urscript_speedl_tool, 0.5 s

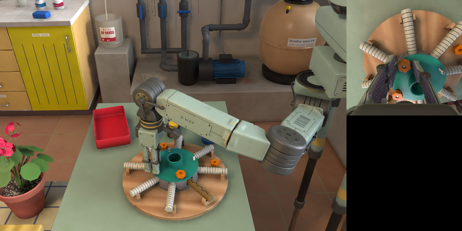R -74 687 757, 0 100 0, 30 0 95, 37. Base. Camera 775, -1 56 83, 100 2 0

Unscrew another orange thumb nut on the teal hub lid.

speedl(in_tool([0.000, 0.000, 0.000, 0.00, 0.00, 0.00]), a=5)
rq_move(212)
set_base([0.000, 0.000, 0.000])
